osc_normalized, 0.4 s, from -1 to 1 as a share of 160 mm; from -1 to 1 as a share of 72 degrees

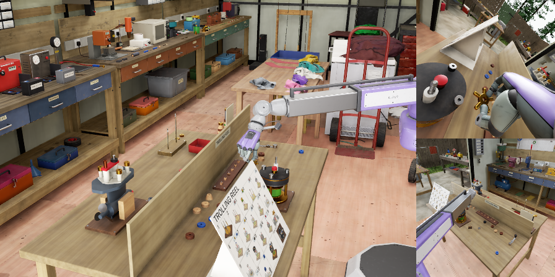R 717 493 146, 0 0 -100, 23 97 0, 2, tips 18 31 104, 18 64 105, 7 33 70, -8 28 64, -17 31 56. Base. Camera 278 2129 907, 33 -87 -36, -93 -36 0

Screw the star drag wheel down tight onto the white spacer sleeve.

[-0.042, -0.019, 0.134, -0.001, 0.001, -0.110, 1.00, 0.000, 0.000, 0.000, 0.000, 0.000, 0.000, 0.000, 0.000, 0.000, 0.000, 0.000, 0.000, 0.000, 0.000, 0.000, 0.000, 0.000, 0.000]
